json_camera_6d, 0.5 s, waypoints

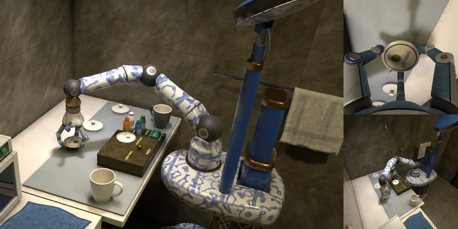R -429 115 1587, -12 87 48, -85 -34 40, 80, tips 0 -48 146, 42 24 147, -41 24 146. Base. Camera 1798, 11 -87 -48
{"arm": {"position": [-0.429, 0.115, 1.587], "rotation": [-0.512, 0.357, -0.781, -0.851, -0.335, 0.405], "gripper": 0.080, "thumb": [0.000, -0.048, 0.146], "index": [0.042, 0.024, 0.147], "middle": [-0.041, 0.024, 0.146]}, "base": [0.000, 0.000, 0.000]}

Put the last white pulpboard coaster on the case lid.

{"arm": {"position": [-0.338, 0.089, 1.543], "rotation": [-0.505, 0.362, -0.784, -0.854, -0.341, 0.392], "gripper": 0.065, "thumb": [0.000, -0.043, 0.146], "index": [0.034, 0.019, 0.146], "middle": [-0.033, 0.019, 0.146]}, "base": [0.000, 0.000, 0.000]}
